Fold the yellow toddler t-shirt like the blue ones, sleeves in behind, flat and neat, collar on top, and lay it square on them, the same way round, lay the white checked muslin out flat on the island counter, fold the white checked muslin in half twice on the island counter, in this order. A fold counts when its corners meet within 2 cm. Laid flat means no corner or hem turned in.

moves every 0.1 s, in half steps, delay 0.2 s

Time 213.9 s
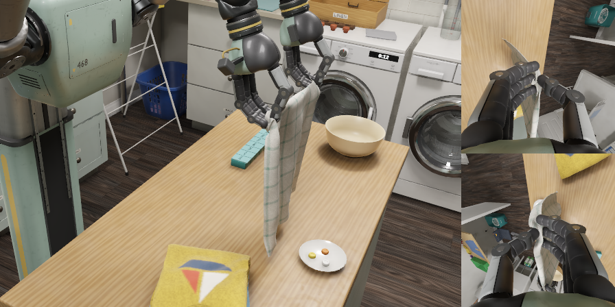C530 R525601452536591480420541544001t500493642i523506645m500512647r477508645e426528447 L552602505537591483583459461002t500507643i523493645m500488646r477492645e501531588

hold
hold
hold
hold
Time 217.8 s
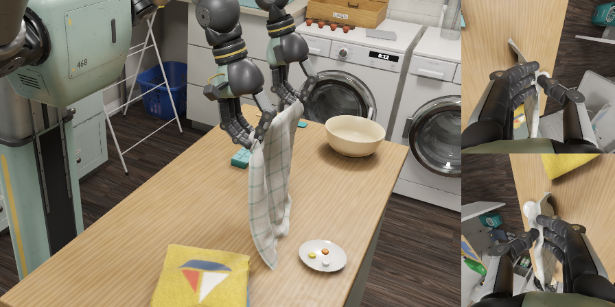C530 R517615456534592483418538543001t500493642i523506645m500512647r477508645e425533441 L544615509534593483584462460002t500507643i523493645m500488646r477492645e505535593

R472520514501500501500 L472520514501500501500
R471524513 L472522514
R471524513501500501500 L471524516500500503500
R470524514 L471524516
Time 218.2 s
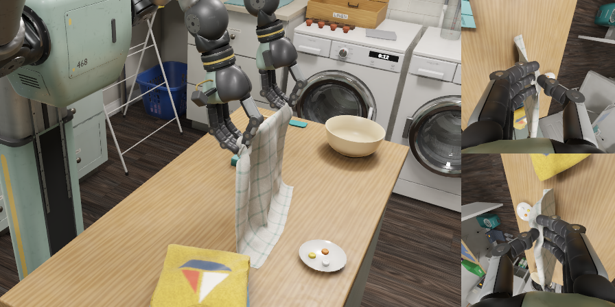C530 R512620459533593483418537543001t500493642i523506645m500512647r477508645e423533439 L539620512534593484584463460002t500507643i523493645m500488646r477492645e506536595

R470526514500500503500 L471524516501500501500
R470528514 L468526516
R471526516501500501500 L471526516501500501500
R471526516 L471526516500500503500
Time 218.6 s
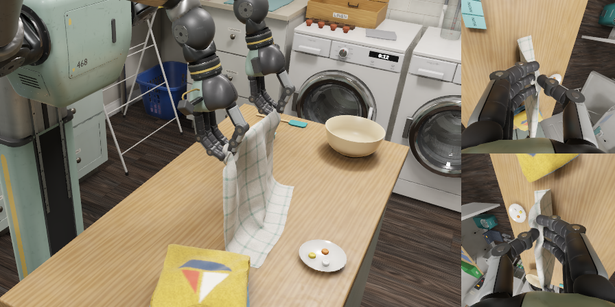C530 R506626462532593483417536543001t500493642i523506645m500512647r477508645e422535437 L532625515532593485584464460002t500507643i523493645m500488646r477492645e508537597

R471528513503500503500 L470526514501500504500e504504502
R471528513501500504500 L471526516
R471528513501500504500e506504500 L472526514503500503500
R470530514 L471528516
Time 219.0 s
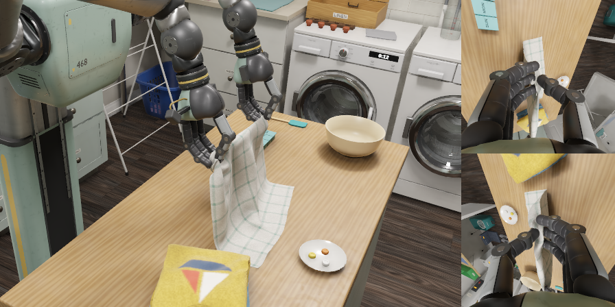C530 R499632465530594485417534544001t500493642i523506645m500512647r477508645e422537435 L526632518530594485585466459002t500507643i523493645m500488646r477492645e508539598

R470530514501500501500 L471530516501500504500
R470532514503500503500 L470530514
R472532514501500504500 L472530514500500503500
R474530513501500504500 L472528514503500503500
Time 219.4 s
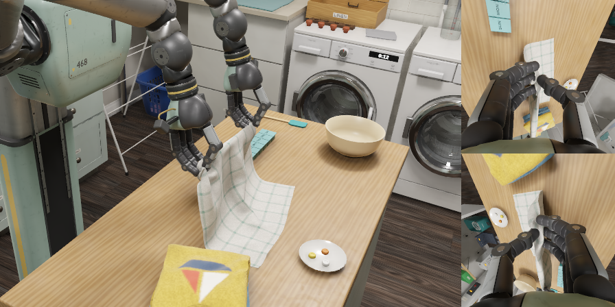C530 R493639468528595486416532544001t500493642i523506645m500512647r477508645e423539434 L520638521528595487586469459002t500507643i523493645m500488646r477492645e510541598

R481518509 L483516511
L493504504
hold
R499498501
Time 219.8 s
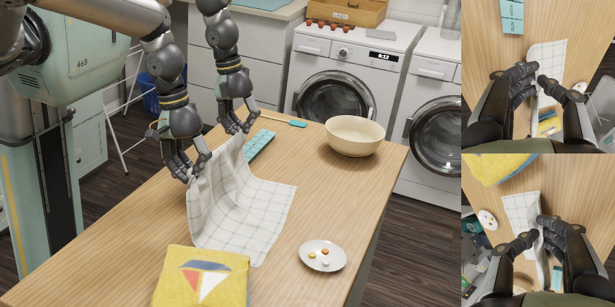C530 R489645470526596487415529544001t500493642i523506645m500512647r477508645e424541433 L516643523527596488586470459002t500507643i523493645m500488646r477492645e511543597

hold
hold
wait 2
R488510505 L485510508499500501500
R478522509501500501500 L474522516500498503500
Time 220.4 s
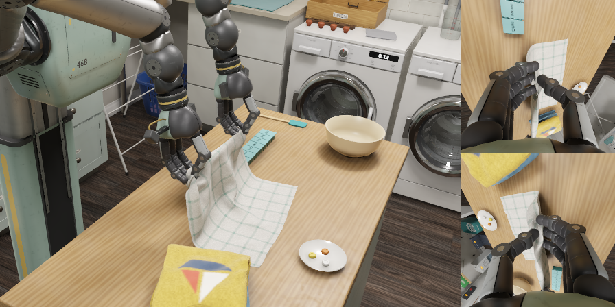C530 R489644470526596487415529544001t500493642i523506645m500512647r477508645e424541433 L516643523527596488586471459002t500507643i523493645m500488646r477492645e511543597

R474526510501498501500 L471526519
R476526509500498503500 L471526516501498501500
R478526509500498503500 L471524516501496501500e503506489
R477524510503498503500 L474524516501496504500e503506492
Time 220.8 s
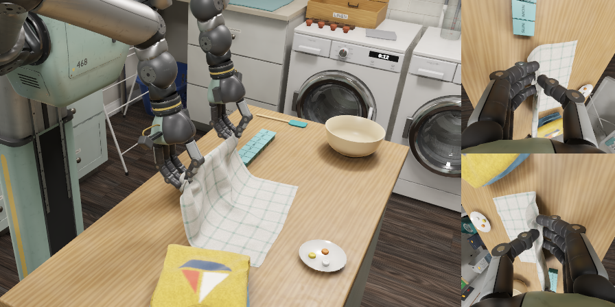C530 R484650472525596487414528544001t500493642i523506645m500512647r477508645e426543432 L510649526525596488587472460002t500507643i523493645m500488646r477492645e513545596

R478524509 L474524516
R478524509501498501500 L472524514501498501500
R478522509500498503500e510508502 L474522513501496501500
R481520506500498503500r500498499e510506502 L475522514
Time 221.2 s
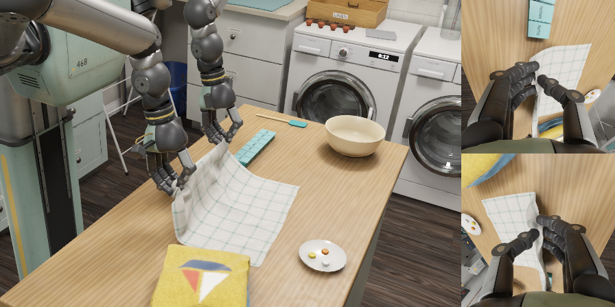C530 R480656474523597489413526543001t500493642i523506645m500512647r477508645e428546431 L504655529524597490589474462002t500507643i523493645m500488646r477492645e513547594

R481522506501498504500e509510498 L477522513501498504500
R481522506 L477522513501498504500
R483520508501498501500 L478520512501498501500
R483518508501498501500 L478520512501498501500
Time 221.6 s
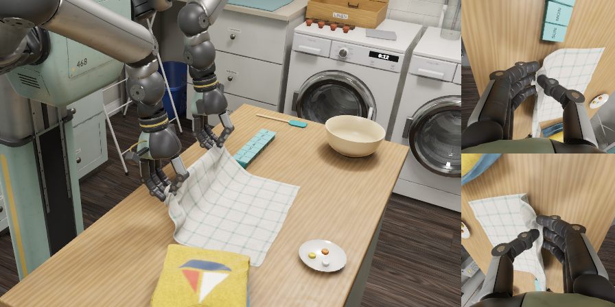C530 R476661476521597490412523542001t500493642i523506645m500512647r477508645e430548432 L499660532522597491590477463001t500507643i523493645m500488646r477492645e515549591

R483520508501498501500 L478520512501496504500m500506498
R483520508501498501500e508526490 L480518510
R484518506501498504500e505532485 L481518512501498501500
R486518505e506532486 L480518510501498501500
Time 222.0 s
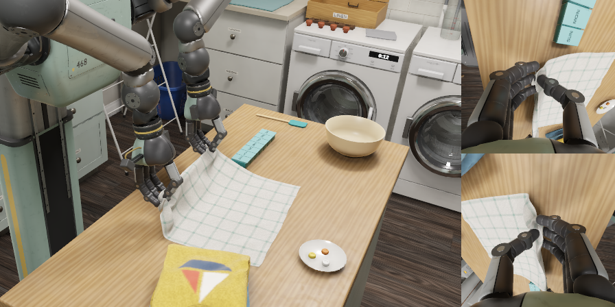C530 R472665477520598491411522541001t500493642i523506645m500512647r477508645e432551431 L495664534520598492591479465001t500507643i523493645m500488646r477492645e516552589

R486516505501498501500 L481518509500496503500
R486516505501498501500 L483516508500496503500
L490508507
R497502503 L496502504
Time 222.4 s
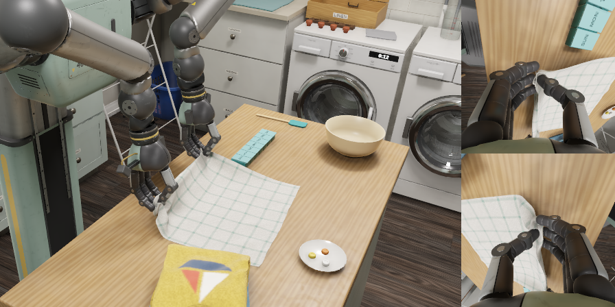C530 R469670478518598493410519540001t500493642i523506645m500512647r477508645e433557429 L491669536518598493592480467001t500507643i523493645m500489646r477492645e516555586

hold
L500498503
hold
hold
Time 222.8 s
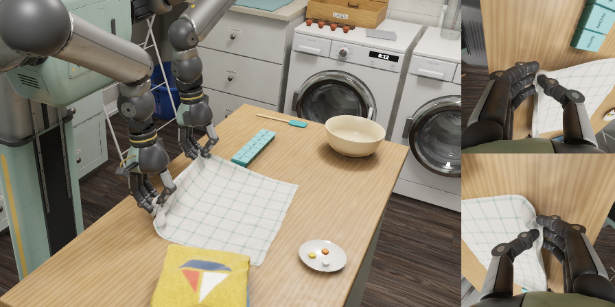C530 R469670479518598493410519540001t500493642i523506645m500512647r477508645e433557429 L491669536518598493592481467001t500507643i523493645m500489646r477492645e517555586

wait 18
R500498500504500510500 L499498501504500510500
R499496501509500522500 L499498501508500520500
R500496503512500525500 L500498500509500524500
R500496503512500525500 L500500500509500524500
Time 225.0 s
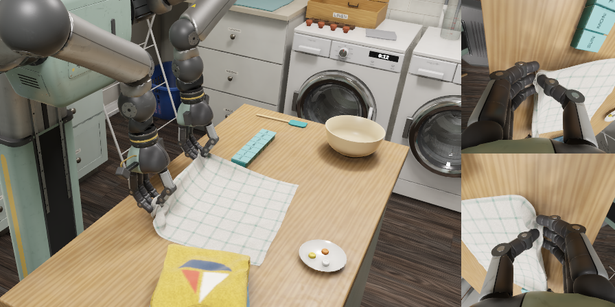C530 R469670479513599495409514540001t500493642i523506645m500512647r477508645e433557428 L491669536513599495593486467001t500507643i523493645m500489646r477492645e517556589

R500496503510500526500t500504499 L499500501509500524500
R500498503509500524500 L499498501507500523500
R500498503510500523500 L499498501507500523500e505508512
R499498501512500525500i500499500 L499500501507500523500
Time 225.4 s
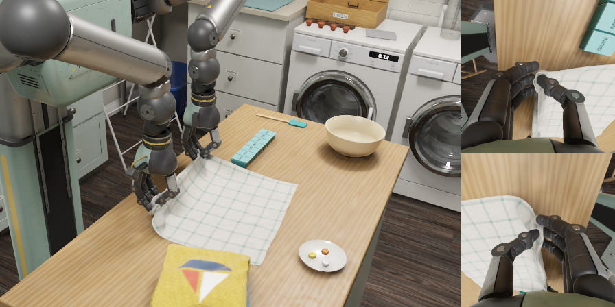C530 R469670479493600503409493540001t500494642i523506645m500512647r477508645e434559429 L490669536495600502594506466001t500507643i523493645m500489646r477492645e519559593

R499498501512500525500r500497499 L499500501507500523500
R500498503510500523500 L499500501509500524500
R498498504509500524500 L499500501509500524500
R498500504510500523500t500504499m500492497 L499500501507500523500
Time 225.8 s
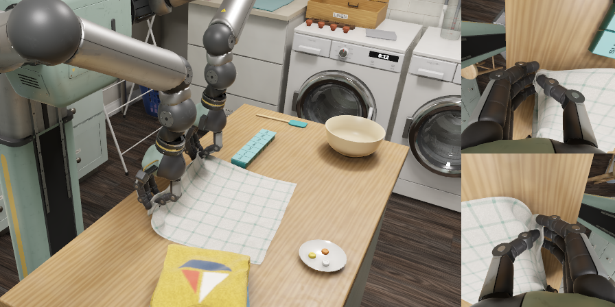C530 R469670479475596511412473539001t500494642i523506645m500513647r477508645e438561431 L490669536477597508591524467001t500507642i523493645m500488646r477492645e520562594

R499500501507500513500
R497498500501500504500i500499500 L497500500501500504500
L496498501
Rt500504498
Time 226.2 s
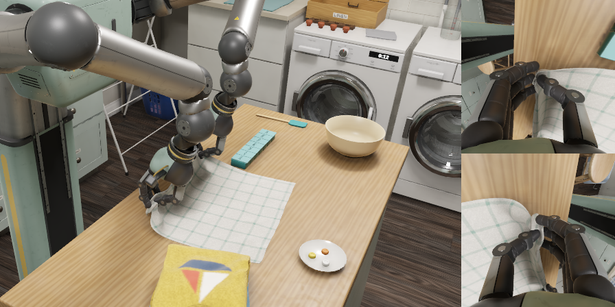C530 R469670480463591517416459537001t500494643i523506645m500513648r477508645e441563433 L490669536465593513587537469001t500507642i523493645m500488647r477492645e521564593

L499498501
hold
R500500500 L500500500
R504506499 L504506499
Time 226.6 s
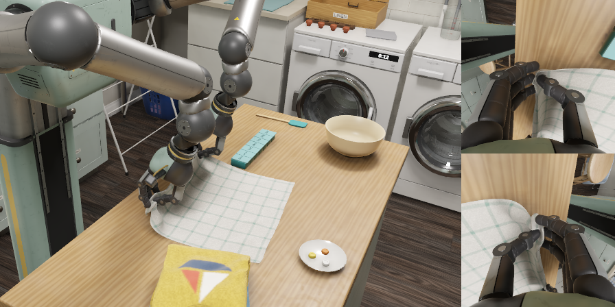C530 R468670480463591517416459537001t500495642i523505645m500513648r477508645e442563433 L490669536465593513587538469001t500507642i523493645m500488647r477492645e521564593

R507512496501500501500e514502512 L507510499501500501500
R507516496e514508509 L509512498
R507514496e512512508 L509512498500500503500
R506512495500500500500 L507510499500500503500
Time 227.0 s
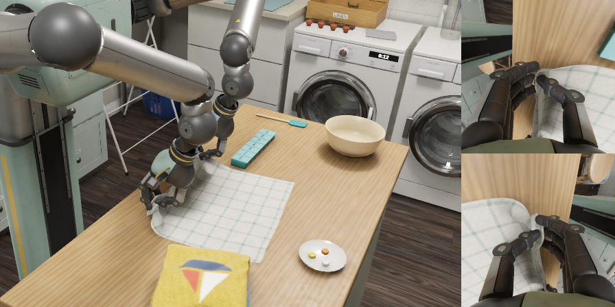C530 R470672479462591517417458536001t500495642i523505645m500513648r477508645e443563434 L491671536464592513587538469001t500507642i523493645m500488647r477492645e521566591

R504510496501500501500 L506508500501500501500
R503508497 L504508499501500501500
R503508497500500503500 L504506499500500503500
R501506499 L503504500500500503500
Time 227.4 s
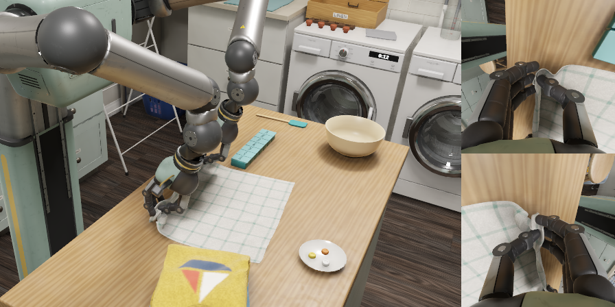C530 R471675478461590518417457536001t500495642i523505645m500513648r477508645e445565435 L493673535462592514586540469001t500507642i523493645m500488647r477492645e521567590

hold
Rt500501500i500501501m500493498r500499500 Lt500498500i500499500m500504499r500501500
R494498503499500496500t500496501i500504501m500497498r500502500 L496498501500500497500t500504502i500496501m500501500r500497501
R493498501t500491502i500508501m500501499r500506501 L494496503t500508502i500494501m500498500r500494501
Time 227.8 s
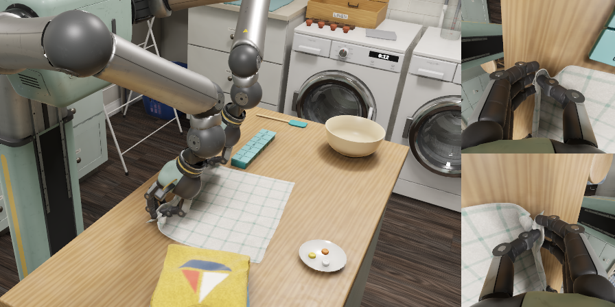C530 R472676478460590518418456536001t500495642i523505645m500513648r477508645e446566436 L494674535461591514585542469001t500507642i523493645m500488647r477492645e521568590

R493496501499500496500t500493502i500505501m500499499r500503501 L493496504499500496500i500496501m500499500r500496501
R493496504499500496500t500491502i500507501m500503500r500505501 L494496503t500510502i500494501m500496500r500494501
R491496505499500496500t500496501i500503501m500501500r500502501 L491496502497500497500t500504501i500498501m500498500r500498501
R491496505497500497500t500494500i500506500m500505500r500505500 L490496504t500505500i500495500m500496500r500496500
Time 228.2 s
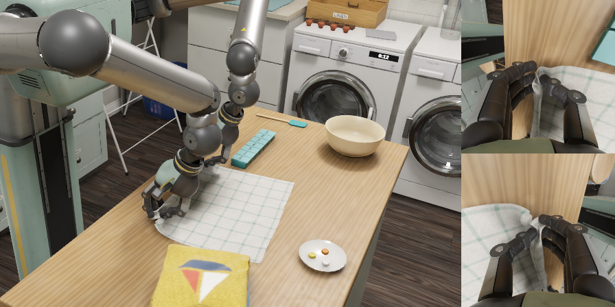C530 R471675478463591517416459536007t500488644i523511646m500513647r477512646e444565434 L493674535463592514586539469008t500513644i523488646m500487647r477487646e521567591

R491494505497500497500t500498500i500502500m500501500r500502500 L490496504500500497500t500501500i500498500m500498500r500498500
R491496505499500496500t500496500i500504500m500504500r500504500 L490496504499500496500t500504500i500495500m500496500r500495500
R491496502499500496500t500498500i500502500m500502500r500502500 L491496502t500502500i500499500m500499500r500498500
R491496502499500496500t500495500i500505500m500505500r500505500 L494496503500500497500t500505500i500496500m500496500r500496500
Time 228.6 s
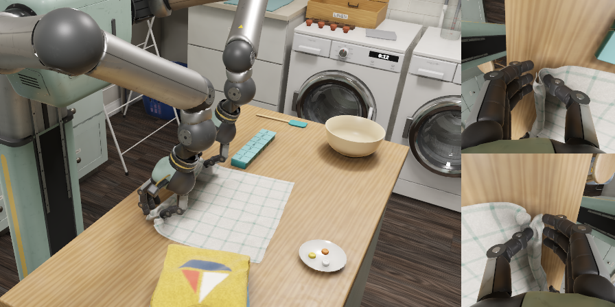C530 R469675479465592515415462537016t500483645i523516647m500516647r477516647e442565433 L491673536465593513587537468017t500518645i523484647m500484647r477484647e521567592

R493496504t500498500i500501500m500502500r500501500 L494496503499500496500t500502500i500499500m500499500r500499500
R494498503497500497500t500496500i500504500m500504500r500504500 L494496503t500504500i500496500m500495500r500496500
R494498503497500497500t500493500i500506500m500506500r500506500 L494498503499500499500t500507500i500493500m500493500r500493500
Rt500492500i500508500m500508500r500509500 Lt500508500i500492500m500492500r500492500e497494494
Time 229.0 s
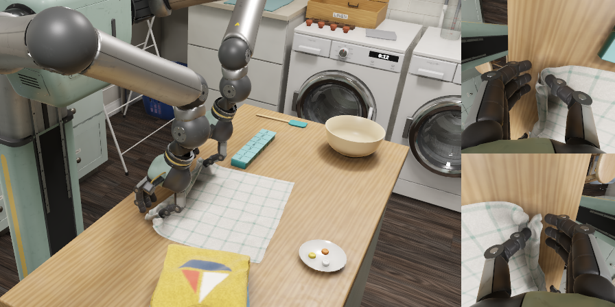C530 R468674479467593514414464537023t500479645i523519647m500519647r477519647e441564432 L490673536467594512588535468023t500521645i523480647m500481647r477480647e521566592

hold
Rt500496500i500504500
Rr500501500
hold
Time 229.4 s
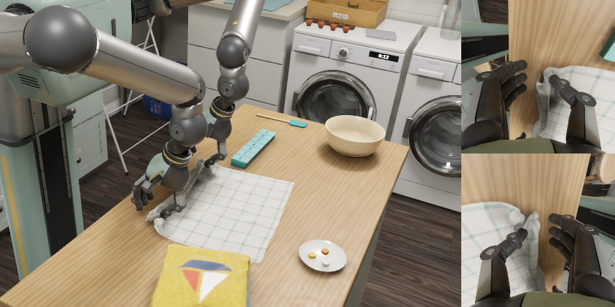C530 R468674480468594514414466538037t500472645i523527647m500527647r477527647e441564432 L490673536468594511588534468038t500529645i523473647m500473647r477473647e521565592

L499498501
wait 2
R500484500 L500484500
R500470497 L501470501
R499466499 L500466503
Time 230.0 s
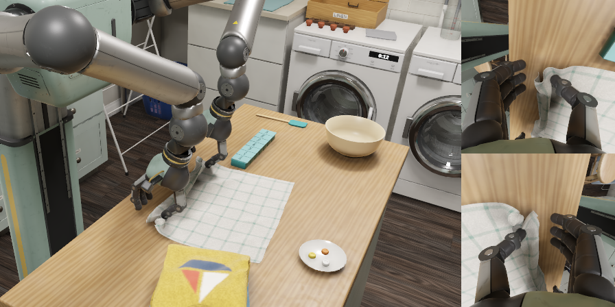C530 R468674480468594514414465538039t500471645i523528647m500528647r477528647e441563432 L490672536467594512588535468040t500530645i523472647m500472647r477472647e521564593

R497468500 L499470501
R497476500 L500476500
R497480500 L500480500
R494486500499500499500 L496486501500500497500
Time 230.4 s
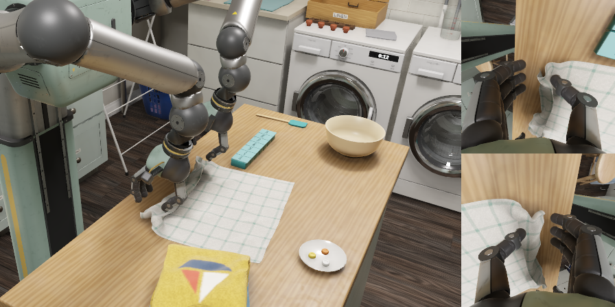C530 R468667479469594514414466538040t500471645i523528647m500528647r477528647e438560431 L490666536468594511588534468040t500530645i523472647m500472647r477472647e520561595

R489488499 L491488505
R479490500500500497500 L484490509499500496500
R473492500499500496500 L480492510
R467494500e481490491 L475494512499500499500
